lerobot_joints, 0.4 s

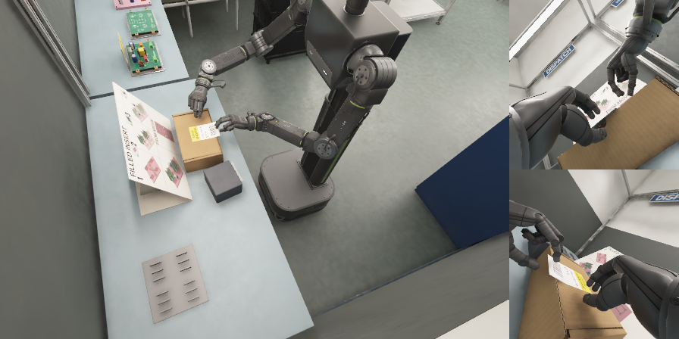R joints 25 27 -29 82 98 -40 -68, 576 -87 963, 33 52 -79, 41 67 62, 12, tips 13 27 105, 20 52 105, 5 51 105, -8 34 55, -18 33 50. L joints 10 9 -58 84 -95 -57 107, 510 -13 943, 90 -3 -44, -44 1 -90, 24, tips 13 -21 104, 20 -58 106, 5 -58 105, -9 -34 56, -18 -33 50. Torso joints 840. Base. Camera 680 694 1839, -23 -45 -86, -94 35 7
{"right_j1.pos": 24.5, "right_j2.pos": 27.5, "right_j3.pos": -29.1, "right_j4.pos": 81.6, "right_j5.pos": 98.3, "right_j6.pos": -40.5, "right_j7.pos": -68.1, "right_grip.pos": 14, "right_thumb_x.pos": 12.9, "right_thumb_y.pos": 27.3, "right_thumb_z.pos": 104.7, "right_index_x.pos": 19.7, "right_index_y.pos": 51.5, "right_index_z.pos": 105.1, "right_middle_x.pos": 5.3, "right_middle_y.pos": 51.3, "right_middle_z.pos": 105.2, "right_ring_x.pos": -8.3, "right_ring_y.pos": 33.6, "right_ring_z.pos": 55.5, "right_little_x.pos": -18.2, "right_little_y.pos": 32.7, "right_little_z.pos": 50.2, "left_j1.pos": 10.3, "left_j2.pos": 9.4, "left_j3.pos": -57.8, "left_j4.pos": 84.5, "left_j5.pos": -95.1, "left_j6.pos": -56.6, "left_j7.pos": 107.0, "left_grip.pos": 30, "left_thumb_x.pos": 12.7, "left_thumb_y.pos": -21.1, "left_thumb_z.pos": 104.2, "left_index_x.pos": 19.7, "left_index_y.pos": -57.7, "left_index_z.pos": 105.6, "left_middle_x.pos": 5.3, "left_middle_y.pos": -57.7, "left_middle_z.pos": 105.2, "left_ring_x.pos": -8.5, "left_ring_y.pos": -33.7, "left_ring_z.pos": 55.5, "left_little_x.pos": -18.0, "left_little_y.pos": -32.8, "left_little_z.pos": 49.7, "t1.pos": 839.8, "forward.pos": 0.0, "left.pos": 0.0, "turn_left.pos": 0.0}

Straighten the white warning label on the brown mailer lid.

{"right_j1.pos": 24.1, "right_j2.pos": 26.8, "right_j3.pos": -28.8, "right_j4.pos": 80.4, "right_j5.pos": 98.7, "right_j6.pos": -40.6, "right_j7.pos": -70.0, "right_grip.pos": 15, "right_thumb_x.pos": 12.9, "right_thumb_y.pos": 27.1, "right_thumb_z.pos": 104.8, "right_index_x.pos": 19.7, "right_index_y.pos": 51.7, "right_index_z.pos": 105.2, "right_middle_x.pos": 5.2, "right_middle_y.pos": 51.3, "right_middle_z.pos": 105.0, "right_ring_x.pos": -8.4, "right_ring_y.pos": 33.7, "right_ring_z.pos": 55.6, "right_little_x.pos": -17.9, "right_little_y.pos": 32.8, "right_little_z.pos": 50.5, "left_j1.pos": 11.8, "left_j2.pos": 8.8, "left_j3.pos": -57.3, "left_j4.pos": 82.7, "left_j5.pos": -94.6, "left_j6.pos": -55.8, "left_j7.pos": 107.7, "left_grip.pos": 30, "left_thumb_x.pos": 12.8, "left_thumb_y.pos": -20.9, "left_thumb_z.pos": 104.2, "left_index_x.pos": 19.6, "left_index_y.pos": -57.7, "left_index_z.pos": 105.6, "left_middle_x.pos": 5.3, "left_middle_y.pos": -57.7, "left_middle_z.pos": 105.2, "left_ring_x.pos": -8.6, "left_ring_y.pos": -33.6, "left_ring_z.pos": 55.6, "left_little_x.pos": -17.8, "left_little_y.pos": -32.9, "left_little_z.pos": 49.8, "t1.pos": 839.7, "forward.pos": -0.1, "left.pos": 0.1, "turn_left.pos": 0.0}
